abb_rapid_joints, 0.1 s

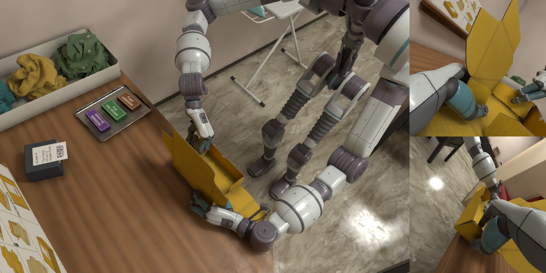R joints 59 50 -57 108 70 -46 -55, 660 -119 828, 43 3 -90, -1 100 3, 12, tips 22 37 152, 23 84 154, 9 54 88. L joints 42 13 -8 69 96 -67 -24, 737 52 799, -25 -89 -38, -89 36 -26, 47, tips 29 -26 153, 30 -94 155, 5 -93 154. Torso joints 495. Base. Camera 1148 366 1895, -43 -38 -82, -76 64 10
T_ROB_R: MoveAbsJ [59.4,49.7,-57.4,108.5,70.0,-46.1,-54.8], vmax, fine, tool0;
T_ROB_R: g_MoveTo 11.5;
T_ROB_R: Set_thumb [22.1,37.1,151.8];
T_ROB_R: Set_index [22.8,84.1,154.3];
T_ROB_R: Set_middle [9.0,53.9,88.3];
T_ROB_L: MoveAbsJ [42.2,12.8,-8.5,69.0,96.3,-66.9,-24.0], vmax, fine, tool0;
T_ROB_L: g_MoveTo 47.4;
T_ROB_L: Set_thumb [28.6,-25.7,153.3];
T_ROB_L: Set_index [29.9,-93.5,154.6];
T_ROB_L: Set_middle [5.5,-93.4,154.5];
Set_torso [494.8];
Set_base [0.0,0.0,0.0];

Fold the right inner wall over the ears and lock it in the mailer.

T_ROB_R: MoveAbsJ [59.4,49.7,-57.4,108.4,70.1,-46.2,-54.7], vmax, fine, tool0;
T_ROB_R: g_MoveTo 8.7;
T_ROB_R: Set_thumb [22.0,37.6,151.7];
T_ROB_R: Set_index [23.7,79.2,153.3];
T_ROB_R: Set_middle [9.0,54.0,88.3];
T_ROB_L: MoveAbsJ [42.3,12.8,-8.5,68.6,96.3,-67.0,-24.7], vmax, fine, tool0;
T_ROB_L: g_MoveTo 49.9;
T_ROB_L: Set_thumb [21.3,-23.2,152.6];
T_ROB_L: Set_index [30.0,-92.3,154.3];
T_ROB_L: Set_middle [5.4,-93.3,154.5];
